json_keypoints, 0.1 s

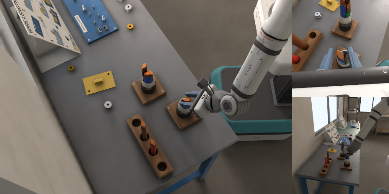R 484 338 164, 60 -39 -70, -54 -84 0, 34. Camera 586 824 1268, 3 -41 -91, -100 1 -4
{"arm": {"points": [411.7, 384.1, 248.5, 498.0, 360.2, 164.2, 469.1, 315.1, 164.5]}}

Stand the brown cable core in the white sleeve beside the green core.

{"arm": {"points": [411.9, 384.3, 252.2, 498.1, 360.4, 167.9, 469.2, 315.3, 168.2]}}
